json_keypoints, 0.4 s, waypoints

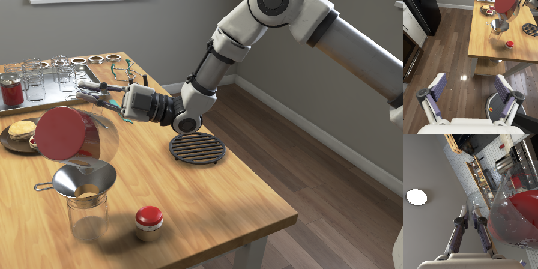R 749 -218 1257, 85 45 29, -2 58 -81, 9. L 545 268 1255, 58 -51 -64, -66 -75 0, 96. Camera 365 409 1596, 18 -84 -51, -96 -26 8
{"right": {"points": [647.5, -271.1, 1222.2, 749.3, -225.9, 1269.0, 748.7, -209.3, 1245.6]}, "left": {"points": [475.8, 329.8, 1331.9, 506.6, 225.0, 1255.7, 583.3, 312.0, 1255.3]}}

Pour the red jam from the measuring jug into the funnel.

{"right": {"points": [647.0, -274.2, 1218.1, 748.8, -229.7, 1264.6, 748.5, -217.2, 1249.0]}, "left": {"points": [475.3, 329.8, 1332.1, 506.3, 225.0, 1255.8, 583.0, 312.0, 1255.6]}}
